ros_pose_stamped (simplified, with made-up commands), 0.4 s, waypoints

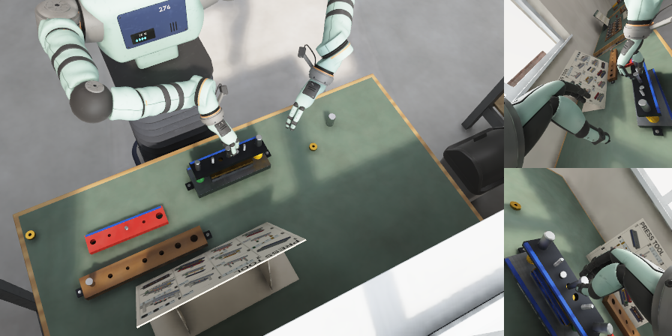R 421 68 144, 1 -2 -100, 97 26 0, 10, tips 13 27 105, 20 50 105, 5 50 106. L 470 251 264, 4 -17 -99, -59 79 -16, 69, tips 13 2 105, 20 -80 105, 5 -81 105. Base. Camera 976 -177 1229, -39 23 -89, 44 90 4
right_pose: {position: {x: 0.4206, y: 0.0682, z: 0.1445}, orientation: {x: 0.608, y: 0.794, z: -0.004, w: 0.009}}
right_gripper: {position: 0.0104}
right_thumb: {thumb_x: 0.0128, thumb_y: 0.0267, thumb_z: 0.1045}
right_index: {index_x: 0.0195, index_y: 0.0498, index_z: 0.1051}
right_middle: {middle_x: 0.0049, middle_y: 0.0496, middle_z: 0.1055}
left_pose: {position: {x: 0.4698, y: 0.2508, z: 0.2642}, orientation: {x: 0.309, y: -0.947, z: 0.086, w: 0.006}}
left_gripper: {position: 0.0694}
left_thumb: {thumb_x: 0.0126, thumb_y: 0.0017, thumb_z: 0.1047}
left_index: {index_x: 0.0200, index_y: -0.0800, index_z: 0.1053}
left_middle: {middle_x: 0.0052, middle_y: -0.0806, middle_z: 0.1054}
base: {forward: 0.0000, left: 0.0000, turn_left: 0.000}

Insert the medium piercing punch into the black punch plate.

right_pose: {position: {x: 0.4207, y: 0.0690, z: 0.1410}, orientation: {x: 0.608, y: 0.794, z: -0.004, w: 0.009}}
right_gripper: {position: 0.0000}
right_thumb: {thumb_x: 0.0127, thumb_y: 0.0367, thumb_z: 0.1015}
right_index: {index_x: 0.0190, index_y: 0.0462, index_z: 0.1040}
right_middle: {middle_x: 0.0049, middle_y: 0.0434, middle_z: 0.1023}
left_pose: {position: {x: 0.4695, y: 0.2509, z: 0.2643}, orientation: {x: 0.309, y: -0.947, z: 0.086, w: 0.006}}
left_gripper: {position: 0.0693}
left_thumb: {thumb_x: 0.0124, thumb_y: 0.0026, thumb_z: 0.1049}
left_index: {index_x: 0.0200, index_y: -0.0810, index_z: 0.1054}
left_middle: {middle_x: 0.0051, middle_y: -0.0804, middle_z: 0.1054}
base: {forward: 0.0001, left: 0.0000, turn_left: 0.000}
